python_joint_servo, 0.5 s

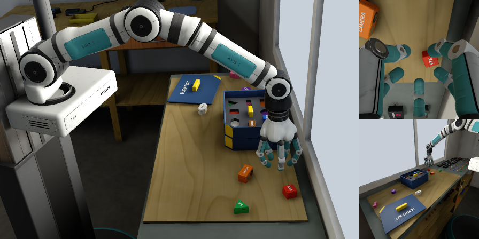R joints -13 63 61 -5 53 50, 749 141 911, 6 -5 -100, 82 -57 8, 49, tips 0 -33 147, 32 -10 147, 19 26 147, -19 26 147, -31 -10 147. Torso joints 761. Base. Camera 927 -915 1708, -37 78 -52, 92 38 -8
arm.servo_j([-0.223, 1.091, 1.070, -0.081, 0.931, 0.875])
arm.gripper.move(0.049)
arm.move_thumb(0.000, -0.033, 0.147)
arm.move_index(0.032, -0.010, 0.147)
arm.move_middle(0.019, 0.026, 0.147)
arm.move_ring(-0.019, 0.026, 0.147)
arm.move_little(-0.031, -0.010, 0.147)
torso.move(0.761)
base.move(0.000, 0.000, 0.000)

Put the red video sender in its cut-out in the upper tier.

arm.servo_j([-0.166, 1.215, 0.971, -0.099, 0.915, 1.167])
arm.move_index(0.031, -0.010, 0.147)
